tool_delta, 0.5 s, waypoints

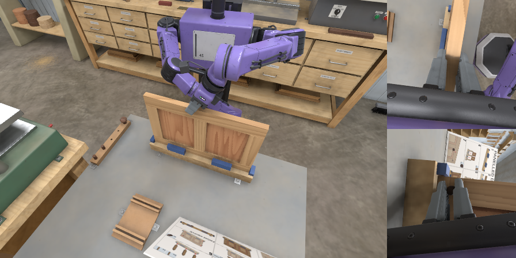R 210 678 403, 17 14 -98, 24 -97 -9, 13. L -8 442 450, -44 88 17, 37 1 93, 20. Base. Camera 752, 0 78 63, 100 1 0

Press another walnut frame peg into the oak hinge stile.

R492500514500500500487 L500499501500500500481 B500500500
